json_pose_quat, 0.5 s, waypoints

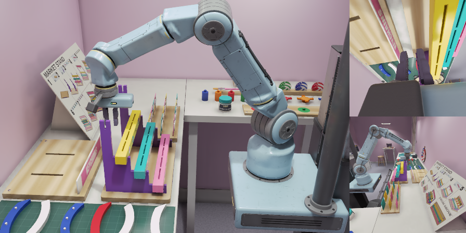R 572 69 997, -1 0 -100, -100 -1 1, 16. Base. Camera 308 1057 1498, 6 -90 -44, -100 -6 0
{"arm": {"position": [0.572, 0.069, 0.997], "rotation": [0.001, 0.711, -0.704, -0.003], "gripper": 0.016}, "base": [0.000, 0.000, 0.000]}

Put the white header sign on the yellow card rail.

{"arm": {"position": [0.643, 0.074, 0.949], "rotation": [-0.001, 0.711, -0.704, -0.003]}}
